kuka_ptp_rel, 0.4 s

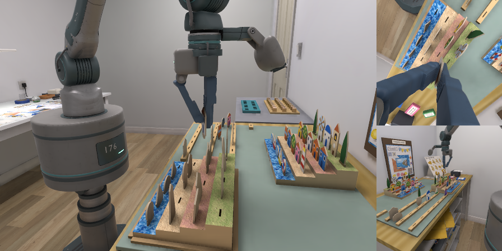R joints 16 37 82 0 61 40, 628 -173 197, -1 1 -100, 84 55 0, 2. Torso joints 170. Base. Camera 822 -616 335, -45 85 -29, 89 46 -3

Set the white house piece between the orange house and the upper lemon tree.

PTP_REL {A1 0.40, A2 5.56, A3 2.92, A4 0.20, A5 -8.80, A6 14.50}
GRIP(0.0)
